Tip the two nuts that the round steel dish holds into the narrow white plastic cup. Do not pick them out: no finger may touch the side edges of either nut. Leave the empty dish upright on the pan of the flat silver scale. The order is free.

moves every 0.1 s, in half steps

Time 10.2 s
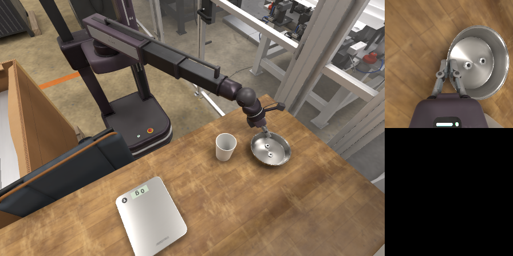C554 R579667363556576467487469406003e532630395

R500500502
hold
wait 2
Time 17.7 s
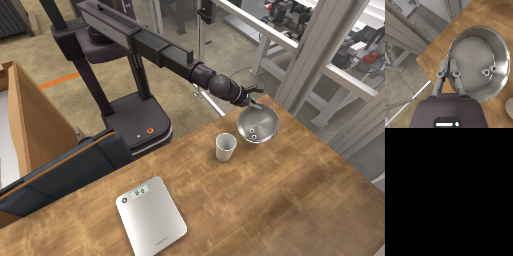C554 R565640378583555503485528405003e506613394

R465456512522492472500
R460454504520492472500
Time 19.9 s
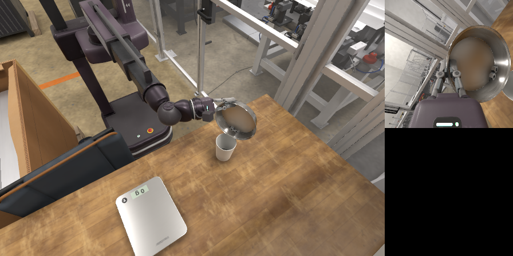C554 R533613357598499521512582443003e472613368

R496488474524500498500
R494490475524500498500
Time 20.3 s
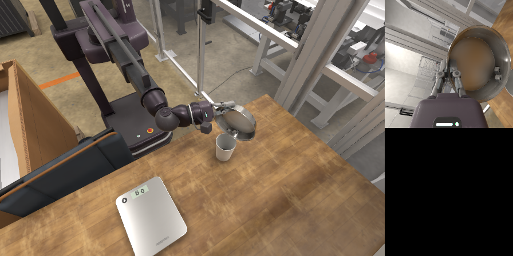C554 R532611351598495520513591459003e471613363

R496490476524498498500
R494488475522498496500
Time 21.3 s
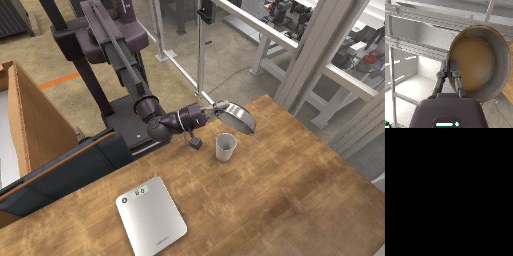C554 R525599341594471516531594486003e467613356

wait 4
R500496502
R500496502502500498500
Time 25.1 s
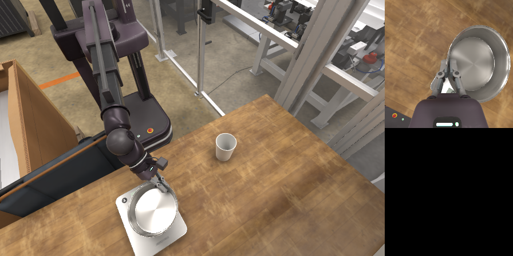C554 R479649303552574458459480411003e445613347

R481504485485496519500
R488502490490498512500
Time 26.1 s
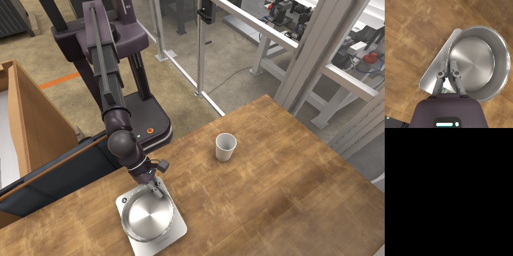C554 R476653300546576454463469413003e446616347

R498548500e502544500
R498548500e502544500
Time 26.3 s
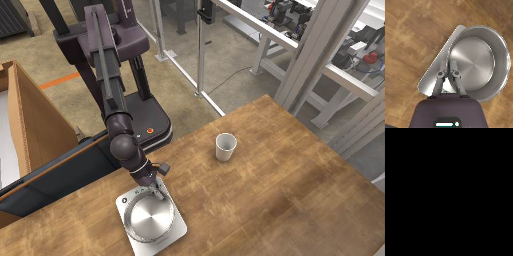C554 R476658300545576454463469412003e446621347

R500540500e500542502
R500524502496500501500e501528504
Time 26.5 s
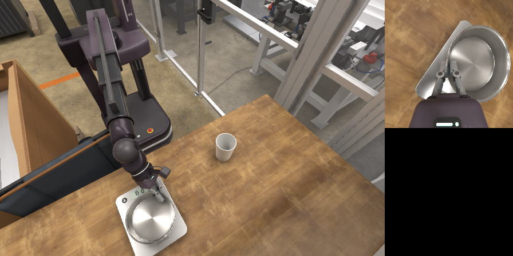C554 R476663300545576454463469412003e446626347

hold
hold
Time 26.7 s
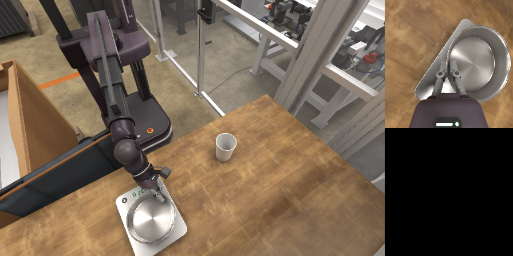C554 R476664301545576453463468413003e446627347

hold
hold
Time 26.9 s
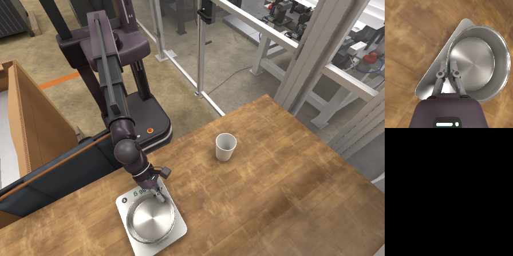C554 R476664301545576453463468413003e446627347

hold
R500500500
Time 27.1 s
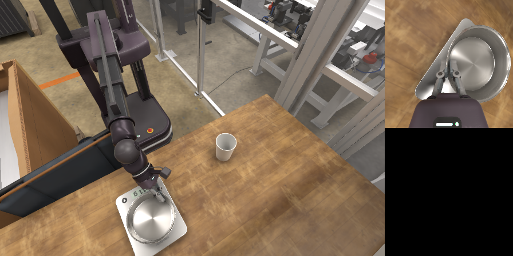C554 R476664301545576453463468413003e446627347

R500502500
R500504500
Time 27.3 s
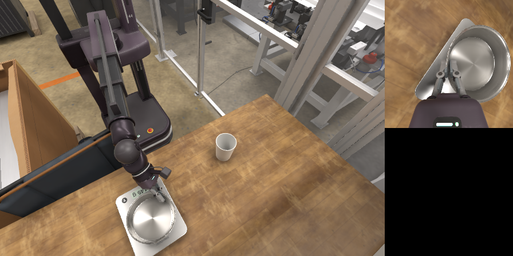C554 R476664301545576453463468413003e446627347

R500498500
hold
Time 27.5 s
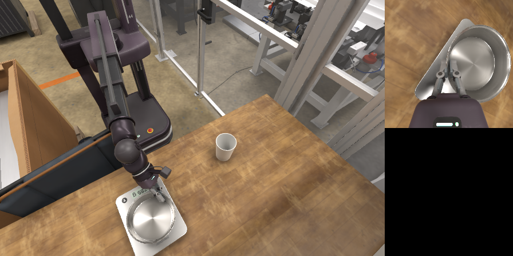C554 R476664301545576453463467413003e446627348

hold
hold
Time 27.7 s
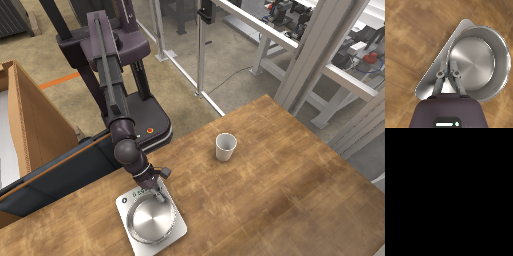C554 R476664301545576453463468413003e446627347

hold
R500500500500500500531
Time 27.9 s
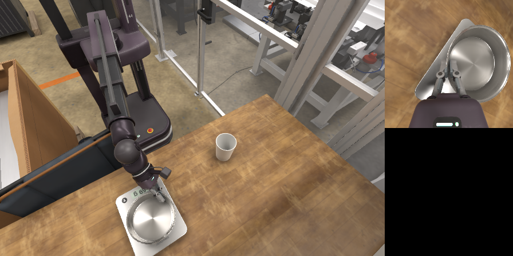C554 R476664300545576453463468413003e446627347

hold
hold
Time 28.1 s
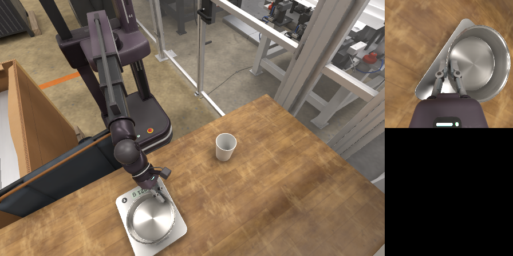C554 R476664300545576453463469413010e446627347

hold
hold
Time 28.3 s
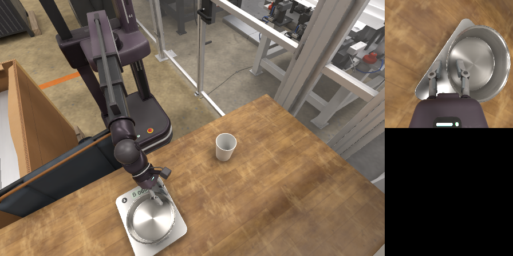C554 R476664300545576453463468413035e446627347

hold
hold
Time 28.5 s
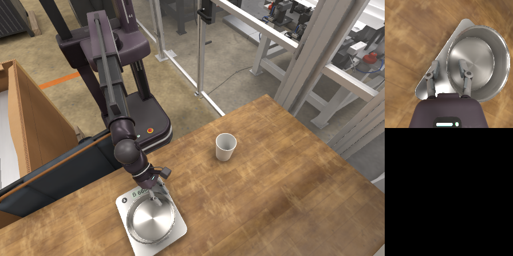C554 R476664300545576453463468413037e446627347

hold
hold
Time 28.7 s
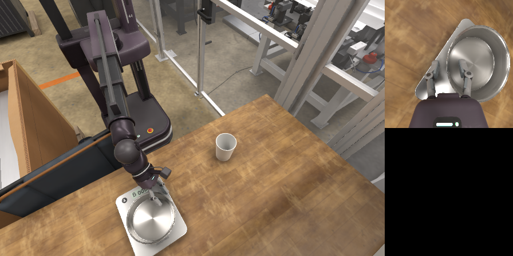C554 R476664300545576453463468413037e446627347

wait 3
R500498500
R500490500e500490500
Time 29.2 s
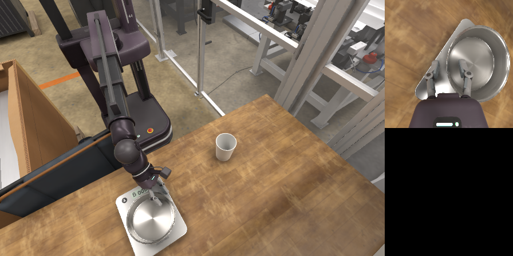C554 R476664301545576453463468413037e446627347

R500474500e500474500
R500458500e498462500
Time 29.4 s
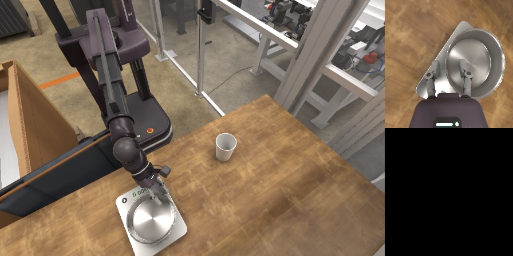C554 R476660300545576453463468413037e446624347

R500446500e496456503
R500442500e497456505
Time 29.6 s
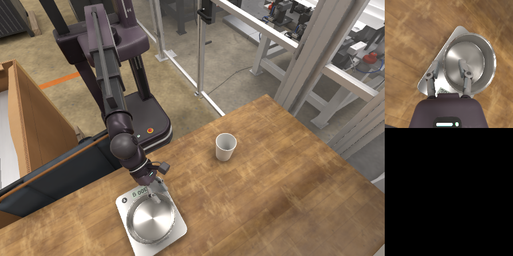C554 R476655301546575452463468413037e446619347

R500444500e498456502
R500448500e500456500
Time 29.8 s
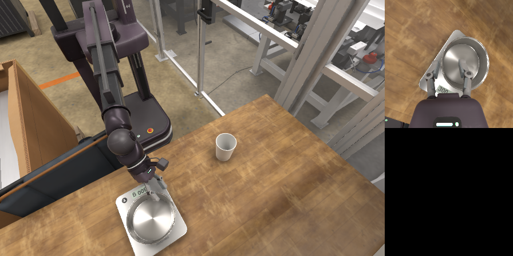C554 R476649301546575452462468413037e445614348

R500450498e500456500
R500448500e500456500
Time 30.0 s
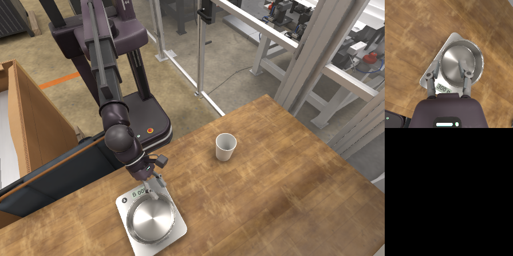C554 R476644300546575452463468413037e445609348

R500454500e502456500
R500466500e503462495
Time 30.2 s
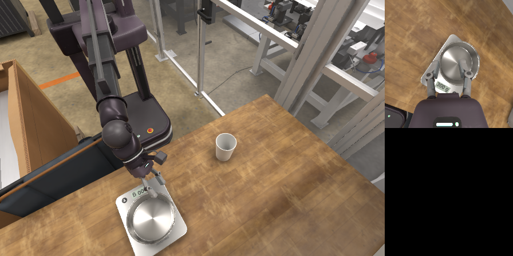C554 R476640300546575453463468413037e445604348

Re504480497
R500498500
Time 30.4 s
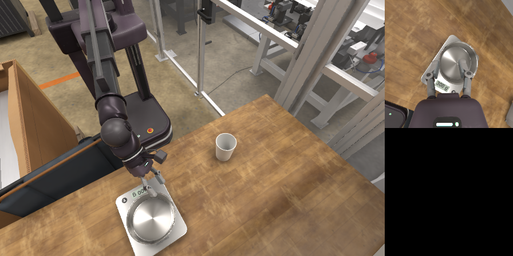C554 R476639300545576453463468413037e446602347

hold
hold
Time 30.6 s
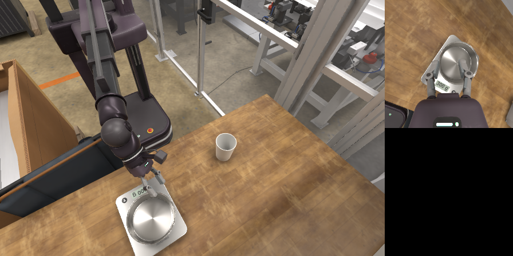C554 R476639300545576453463468413037e446602347

hold
hold
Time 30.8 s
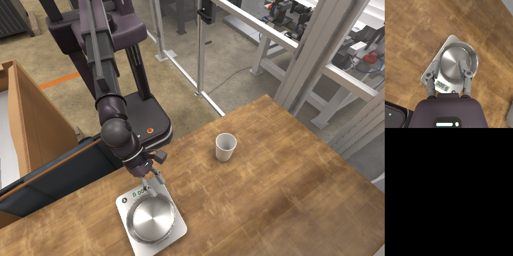C554 R476639300545576453463468413037e446602347

hold
hold
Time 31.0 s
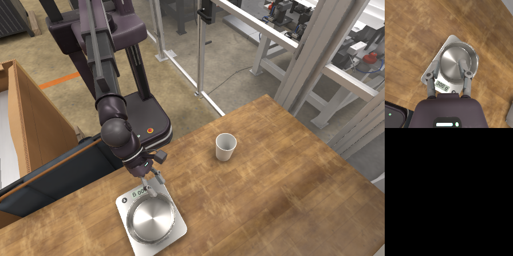C554 R476639300545576453463468413037e446602347

hold
hold
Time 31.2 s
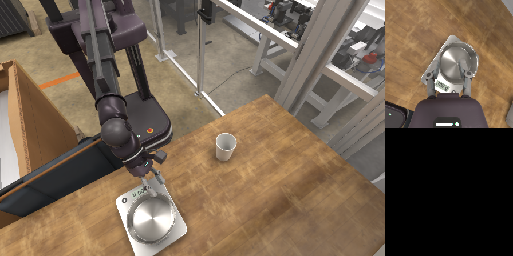C554 R476639300545576453463468413037e446602347

done
